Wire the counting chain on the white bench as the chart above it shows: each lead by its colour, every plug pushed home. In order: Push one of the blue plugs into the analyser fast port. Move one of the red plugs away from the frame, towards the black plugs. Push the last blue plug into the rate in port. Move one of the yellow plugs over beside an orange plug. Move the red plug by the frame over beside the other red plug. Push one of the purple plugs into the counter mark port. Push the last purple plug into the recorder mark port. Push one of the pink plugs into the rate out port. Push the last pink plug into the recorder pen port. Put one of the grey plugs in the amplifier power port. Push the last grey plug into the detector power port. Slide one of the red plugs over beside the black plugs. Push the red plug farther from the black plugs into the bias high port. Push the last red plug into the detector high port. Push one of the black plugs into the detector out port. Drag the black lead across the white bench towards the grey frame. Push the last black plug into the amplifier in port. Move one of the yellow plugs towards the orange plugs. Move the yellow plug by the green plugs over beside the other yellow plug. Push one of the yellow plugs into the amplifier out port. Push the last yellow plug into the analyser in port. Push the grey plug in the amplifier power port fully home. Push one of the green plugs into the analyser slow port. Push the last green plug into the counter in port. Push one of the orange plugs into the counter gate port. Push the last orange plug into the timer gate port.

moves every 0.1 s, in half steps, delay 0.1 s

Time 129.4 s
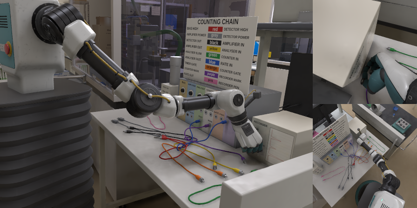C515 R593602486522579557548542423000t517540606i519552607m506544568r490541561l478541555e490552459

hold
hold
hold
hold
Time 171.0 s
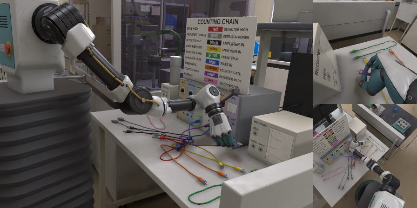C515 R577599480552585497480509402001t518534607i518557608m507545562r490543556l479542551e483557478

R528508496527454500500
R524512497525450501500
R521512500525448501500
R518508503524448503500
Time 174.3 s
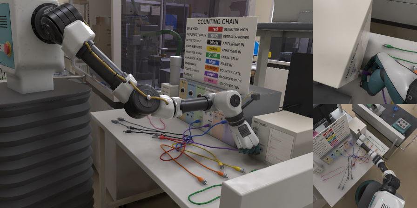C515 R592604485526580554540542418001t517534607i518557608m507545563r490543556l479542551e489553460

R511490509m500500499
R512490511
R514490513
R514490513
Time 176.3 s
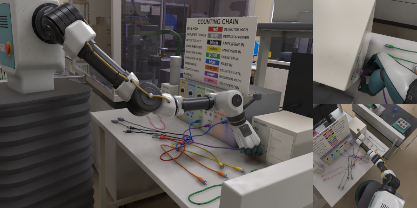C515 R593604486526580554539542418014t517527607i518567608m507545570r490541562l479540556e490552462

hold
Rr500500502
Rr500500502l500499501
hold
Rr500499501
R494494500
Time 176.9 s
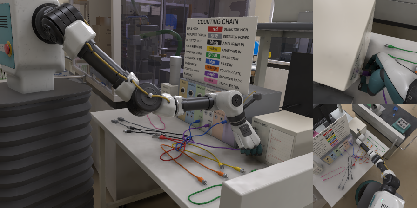C515 R593604486526580554539542418012t517528606i517566608m507544574r490541566l478539559e490552462

Rl501500501
hold
hold
R497494497
R494490493
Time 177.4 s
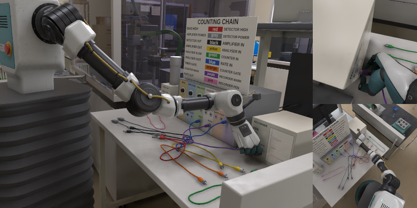C515 R593604486526580554539542418012t517528606i517566608m507544574r490540566l479539560e490552462

R488482487
R481474478t500499500i500501500
R472466469
R461460467498498499500t500498500i500502499
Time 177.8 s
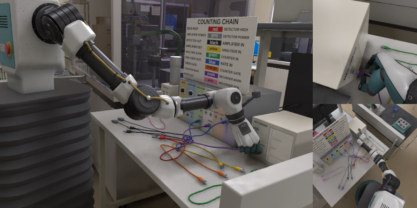C515 R591601483526580554539542418012t517527606i517567608m507544574r490540566l479539560e489553457

R445464483493492496500t500498500
R434476501486484496500
R430492516482480495500
R438502524481478493500
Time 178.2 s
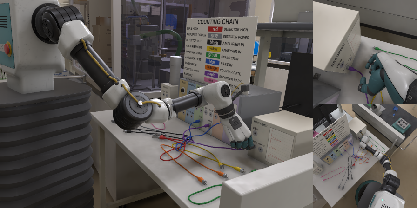C515 R580595480525583550546535418015t517526606i517568607m507544574r490540566l479539560e483555442

R453510524486482494500
R468512518491486496500
R482508509
hold
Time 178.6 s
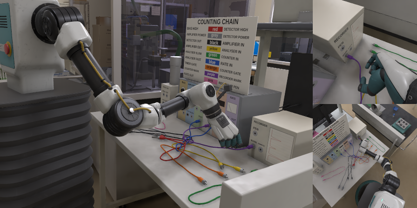C515 R571598484523587545556526421015t517525606i517568607m507544574r490540566l479539560e476560440

hold
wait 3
R501496502
hold
hold
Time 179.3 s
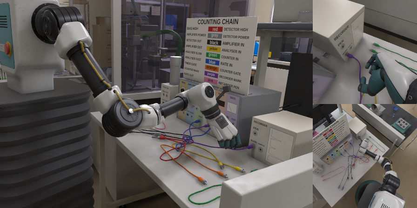C515 R571598484522587545556526421015t517525606i517568607m507544574r490540566l479539560e476560440

R498498501
hold
hold
B498502504
B493509517
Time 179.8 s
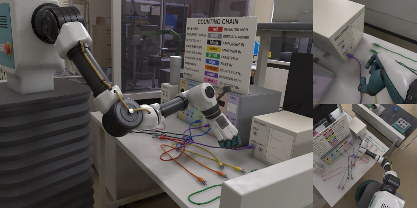C515 R571598484522587545556526422015t517525606i517568607m507544574r490540566l479539560e476560441

B486518534
B480526550
B475531560
B473533564
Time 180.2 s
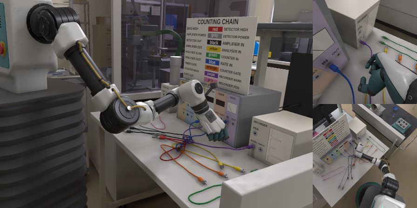C515 R560598505517586547565526428015t517525606i517568607m507544574r490540566l479539560e472560449

B474532563
B478527555
R506500498500500500500 B483521543
R504500499 B490512524
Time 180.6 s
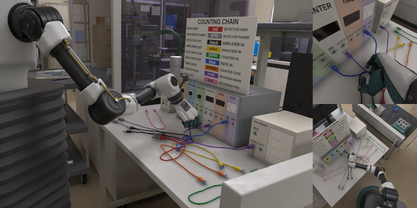C515 R538598535509587549576526441015t517525606i517568607m507544574r490540566l479539560e461560465

hold
hold
hold
hold
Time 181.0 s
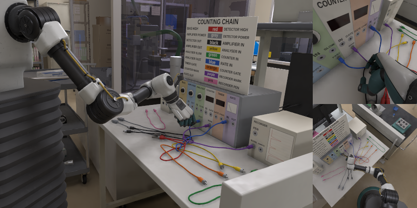C515 R536599538507587550578526443015t517525606i517568607m507544574r490540566l479539560e459560468

hold
hold
hold
hold
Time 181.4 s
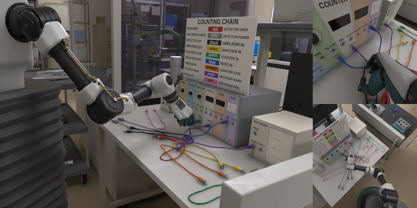C515 R535598539508587550578526443015t517525606i517568607m507544574r490540566l479539560e459560468

hold
hold
hold
R495488510499498498500
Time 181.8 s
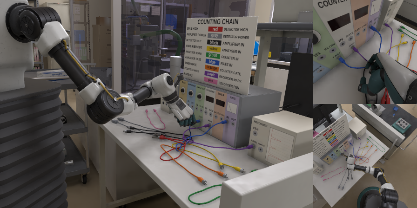C515 R536598538508587550578526443015t517525606i517568607m507544574r490540566l479539560e459560468

R490478524500496494500
R480466545501492489500
R470458561500488487500
R458454579504484484500
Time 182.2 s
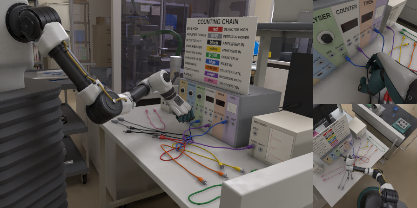C515 R533594545510586550581522446015t517525606i517568607m507544574r490540566l479539560e457562471

R447458590505480482500
R437470598506480484500
R433480601507480488500
R432492601505478490500
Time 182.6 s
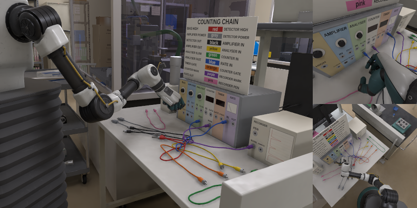C515 R523587563512583554589514458015t517525606i517568607m507544574r490540566l479539560e448567485

R430496602505478490500
R427498600503478489500
R427502598501478489500
R428512598500478487500
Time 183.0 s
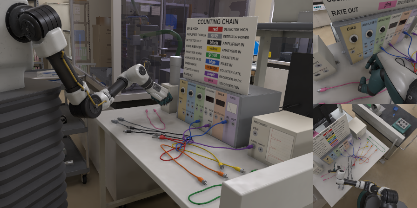C515 R509587584509581558596508472015t517525606i517568607m507544574r490540566l479539560e434570500

R432522595499478488500
R438538593497476490500
R445550591494476493500
R454556580493478496500
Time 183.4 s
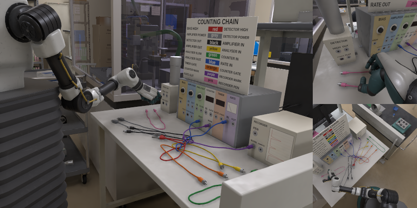C515 R496593604506582557599501488015t517525606i517568607m507544574r490540566l479539560e423568513

R463552565493480498500
R473540543496486499500
R483526526496490501500
R491510511
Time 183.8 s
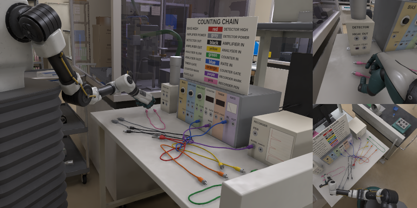C515 R489603616500585553600499501015t517525606i517568607m507544574r490540566l479539560e421563522

R495502504
hold
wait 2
R504504505
R508512512500502500500
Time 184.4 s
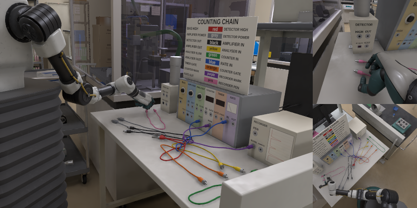C515 R488604617499585553600500502015t517525606i517568607m507544574r490540566l479539560e421562523

R510522520
R511530522500504500500
R507532517
R503526510
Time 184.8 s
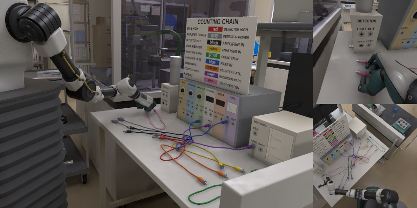C515 R490609621499585553600500501015t517525606i517568607m507544574r490540566l479539560e424558527

R499520502
R499512498
R499504498
R498500499
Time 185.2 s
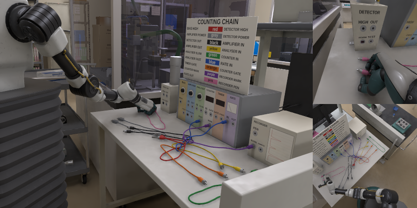C515 R491614622500585553600500500015t518525606i517568607m507544574r490540566l479539560e426556530

hold
Rt500505500i500496500
hold
Ri501496500
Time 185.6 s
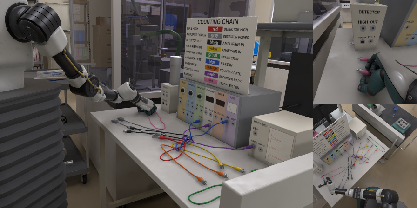C515 R491614622500585553600500500014t518526606i517568607m507544574r490540566l479539560e426556530

Ri500496500
Ri500496500
Rt499502500i500496500
Rt499503500i500496500
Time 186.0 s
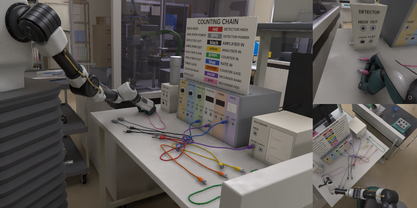C515 R491614622500585553600500500007t518530606i518562607m507543574r490540566l479539560e426556530

Rt500504500i501496500
Ri501496500
Rt500501499i500498499
Rt500508496i501492496m500500498r500501498l500500498
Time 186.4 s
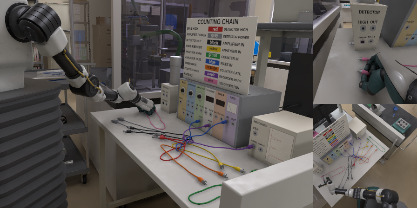C515 R491614622500585553600500500003t518533606i519559608m507543574r490540566l479539560e426556530

Rt501514493i502486492m500500497r500500497l500500497
Rt501516492i503485492m500500497r500500497
Rt502516492m500500497r500500497l501500497
Rm500500497r500500497
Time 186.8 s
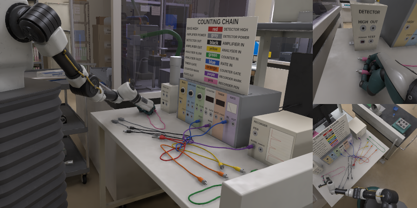C515 R491614622500585553600500500001t518534606i522557607m507544571r490540563l479539557e426556530

Ri502486492m500500497r500500497l501501498
Rm500500497r500500497l500500498
hold
R498498499t502516491i503485491m500500497r500501497l500500498
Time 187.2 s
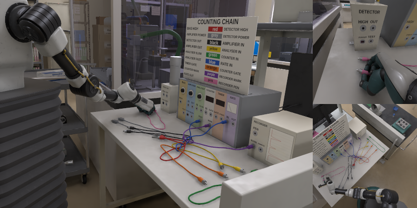C515 R491614622500585553600500500001t518534606i519557607m507544567r491540560l479539554e426556530

hold
R498496499t502515492i503486492m500500497l500501498
R499490498m500501498r499501499
R499476496t501512494i502488494r499501499l500501499
